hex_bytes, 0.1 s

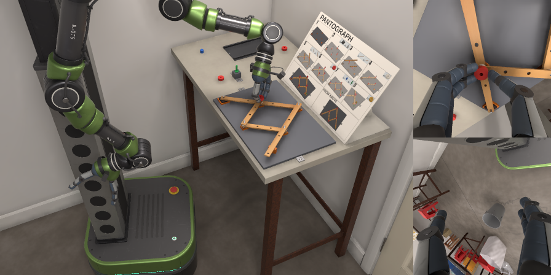R -429 1151 961, -52 85 -14, 85 52 -1, 126, tips 0 -75 146, 12 74 147, -12 74 147. L 158 1015 1287, 1 100 0, -50 1 -87, 17, tips 0 18 145, 12 -15 146, -12 -16 147. Base. Camera 1869, -3 69 73, 100 4 0

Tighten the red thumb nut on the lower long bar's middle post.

8008008008008008000008008008008008008008008008007F97FD801807801A8EFBD80080080080080080080080F7FE800800800
